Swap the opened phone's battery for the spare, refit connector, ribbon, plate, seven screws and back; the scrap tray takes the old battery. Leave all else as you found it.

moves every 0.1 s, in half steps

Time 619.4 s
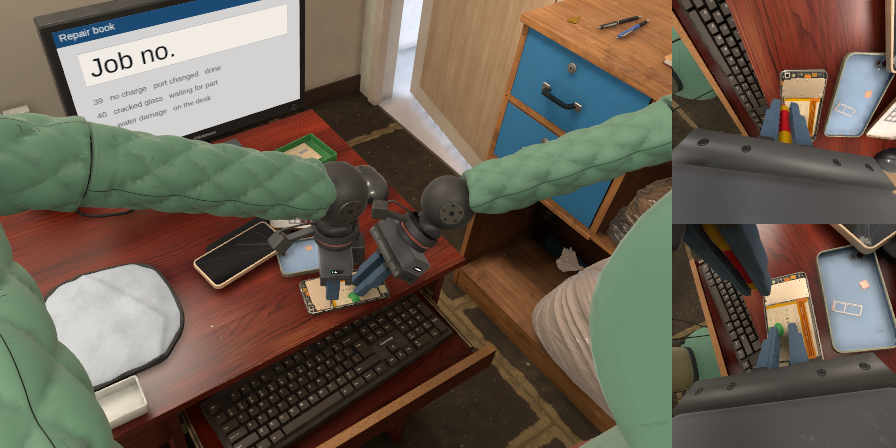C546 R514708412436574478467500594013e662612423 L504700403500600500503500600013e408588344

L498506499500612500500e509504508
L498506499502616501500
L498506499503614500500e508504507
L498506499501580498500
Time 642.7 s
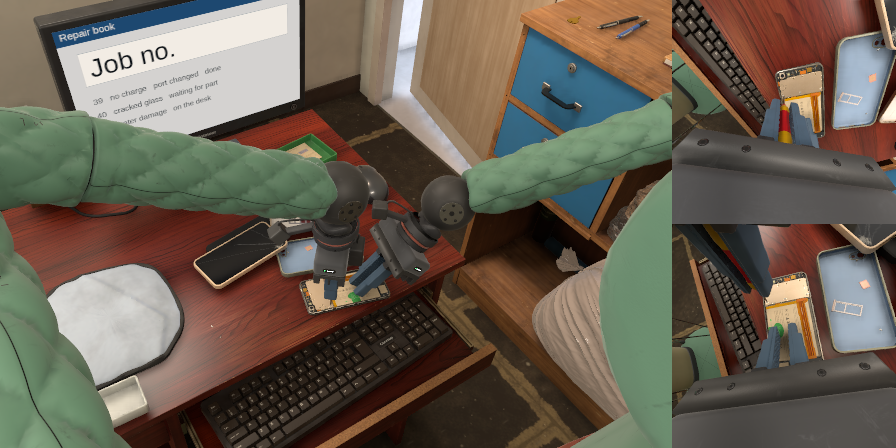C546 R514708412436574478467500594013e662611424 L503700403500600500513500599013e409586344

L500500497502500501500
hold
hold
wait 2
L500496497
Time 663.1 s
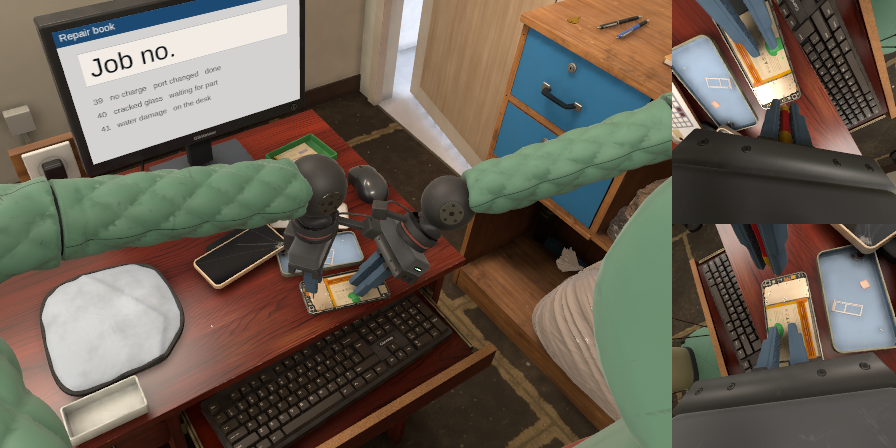C546 R514708412436574478467500594013e662611424 L496700406500600500464500407013e399609335

L498504499501612498500e508486509
L498504499500612500500
L498504499502612501500e509488511
L498504499502614501500
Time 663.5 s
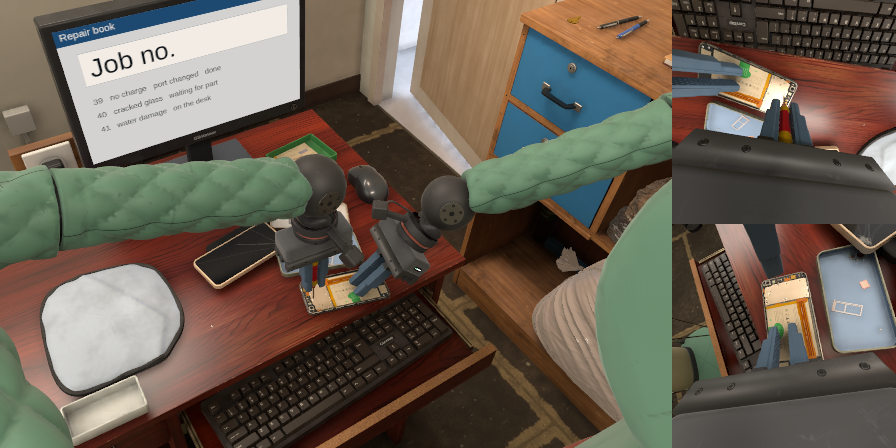C546 R514708412436574478467500594013e662611424 L496700406500600500412500453013e399605335

L498504499503614500500e508486509
L498504499503614500500
L500504497502614501500e509490511
L501504498502614501500
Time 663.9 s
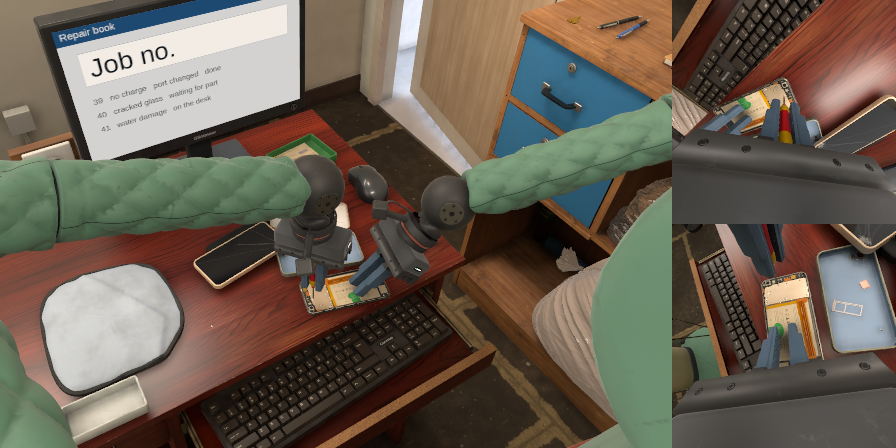C546 R514708412436574478467500594013e662612424 L496700406501600500410501543013e400601336

L501504498502612501500e511492509
Re485504505 L500504497501614498500
L500504497501614498500e509492508
Re489514504 L500504497502612501500
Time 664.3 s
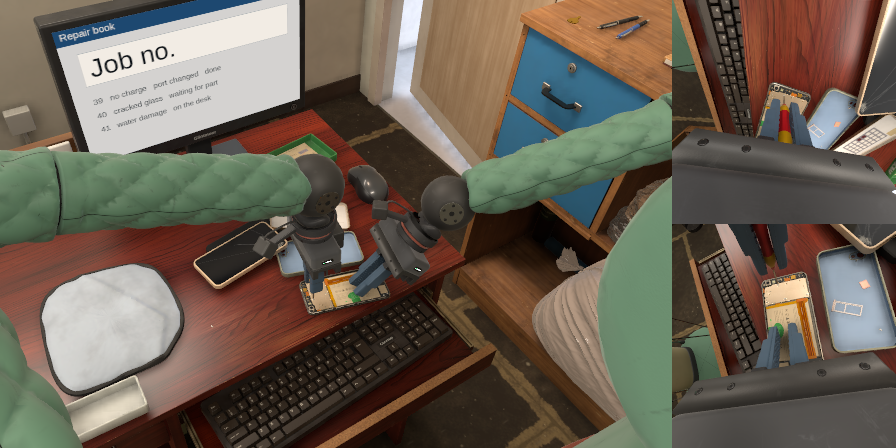C546 R514708412436574478467500594013e662611424 L496700406502600500469501595013e400598337

L500504497502614501500e511492512
Re492516503 L500504497500614500500
L498504499501612498500
L498504499501614498500
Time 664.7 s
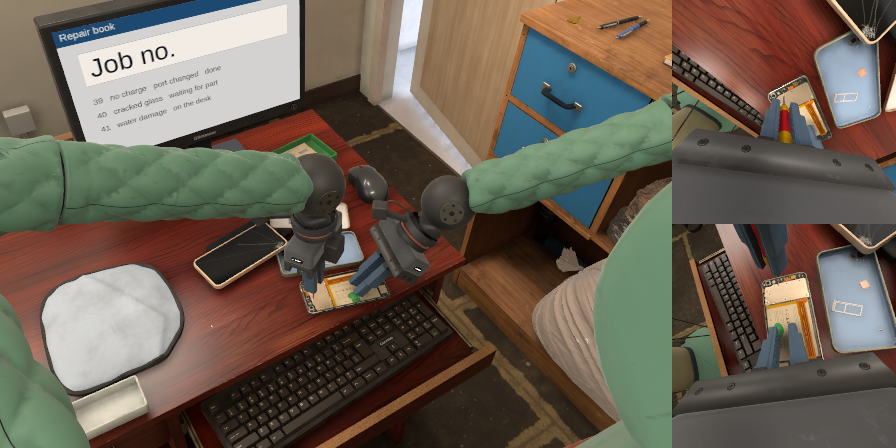C546 R514708412436574478467500594013e662611424 L496700406501600499541500591013e402594339

L498504499503610500500e508504507
L500504497503612500500
L498504499503612500500e511500509
L498504499500614500500
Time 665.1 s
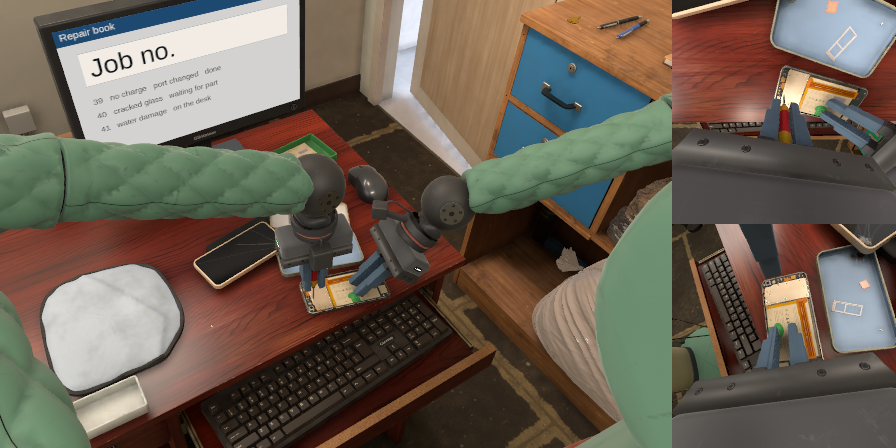C546 R514708412436574478467500594013e662612423 L496700406501600499597499524013e402593339

L498504499500608500500e509500511
Re488504505 L500504497503572500500
hold
L500504497
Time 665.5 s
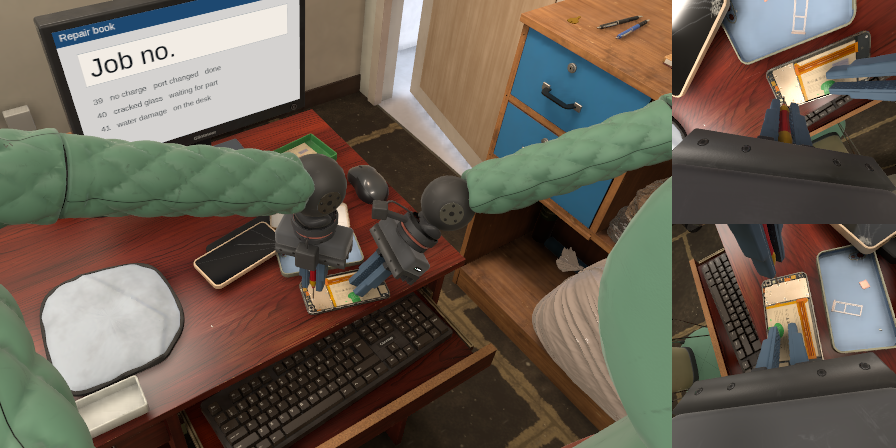C546 R514708412436574478467500594013e662612424 L496700406500600500596500471013e403592339

hold
hold
L500498497500500500500
L500494497500492500500e506498505
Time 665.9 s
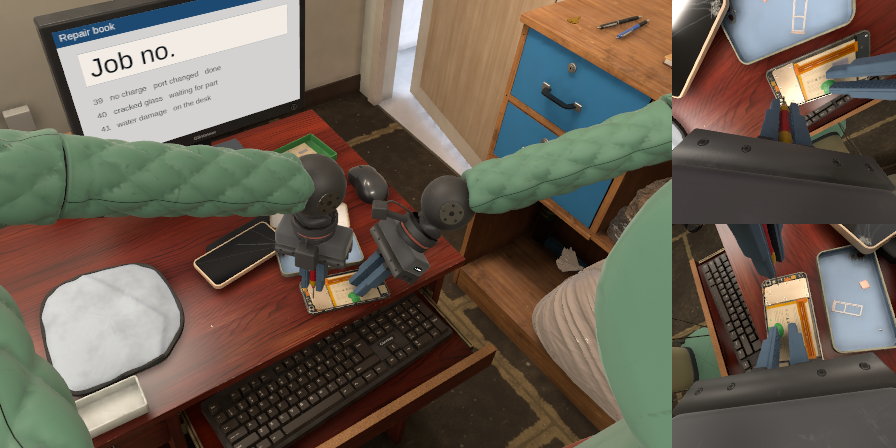C546 R514708412436574478467500594013e662611424 L496700406500600499596499471013e403592339

L500494497500454500500e506504505
L500494497500412500500
L500496497500392500500e500516500
Re485506505 L500494497500388500500
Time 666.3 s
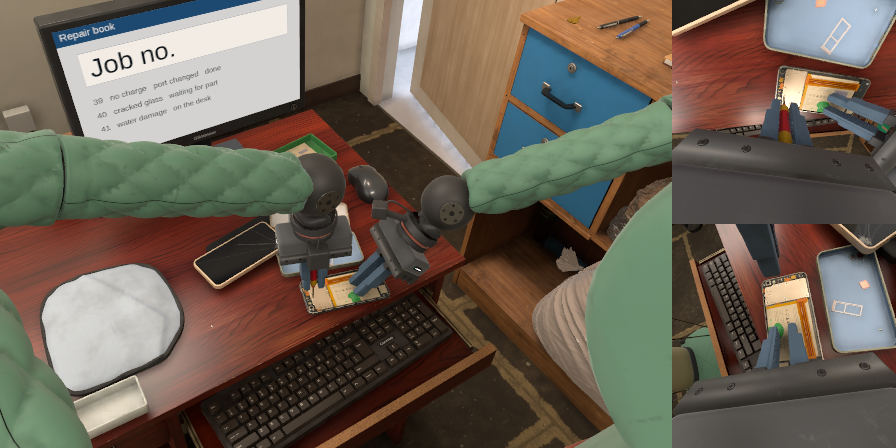C546 R514708412436574478467500594013e662612423 L496700406501600500595499532013e402592339

L501496498498386499500
L500496500498386499500
L500502497499388502500e497524500
L498496499499388502500
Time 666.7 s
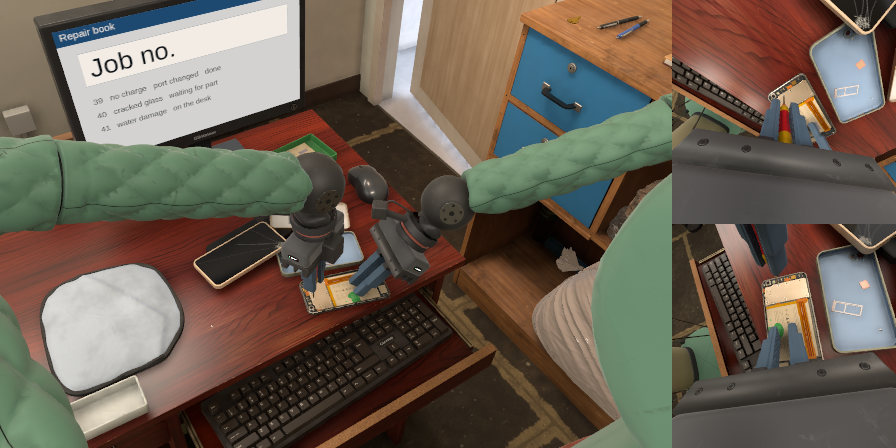C546 R514708412436574478467500594013e662612423 L496699406501600499540500592013e401594338

L500498497500388500500e500516500
L500498497500390500500
L500496497500386500500e500514500
L500498497500388500500
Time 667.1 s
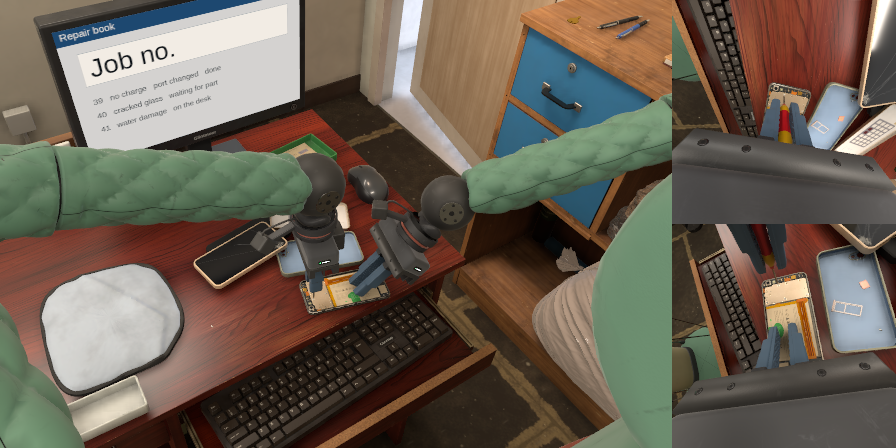C546 R514708412436574478467500594013e662612423 L496699406501600500460500592013e401596337

L498498499500388500500e498516499
L498498499498388499500
L500498497498390499500e500518500
Re488508505 L500498497498390499500
